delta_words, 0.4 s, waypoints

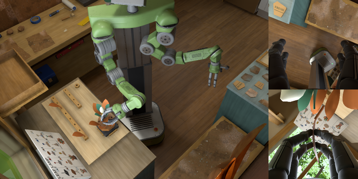R -262 1240 714, -86 47 -21, 51 69 -52, 0, tips 19 -6 146, 18 7 146, -18 7 145, -18 -6 145. L 504 1331 1083, 20 98 -5, -48 5 -88, 126, tips 18 74 147, 18 -74 147, -18 -74 147, -18 74 147. Base. Camera 1540, -5 80 60, 100 6 0

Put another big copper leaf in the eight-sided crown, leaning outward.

R right 58 down 23 away 39 tipaway 1 ccw 18 tipright 3t500521488i500469481m500471482r500528483 L right 0 B500500500
